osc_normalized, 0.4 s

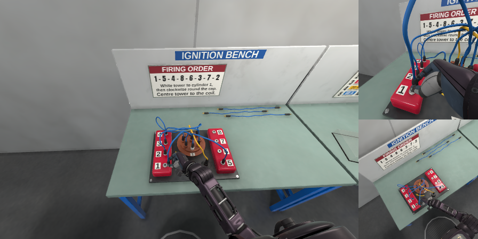R 444 -41 953, 23 67 -70, 97 -23 10, 3, tips 14 29 104, 13 51 105, 6 37 53, -9 36 47, -18 35 43. Base. Camera 129 -20 1569, 68 -15 -71, -22 -98 0

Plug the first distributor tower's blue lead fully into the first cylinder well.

[0.114, 0.081, -0.108, 0.042, 0.103, 0.056, 1.00, -0.006, -0.002, 0.003, 0.000, 0.000, 0.000, 0.000, 0.000, 0.000, 0.000, 0.000, 0.000, 0.000, 0.000, 0.000, 0.000, 0.000, 0.000]
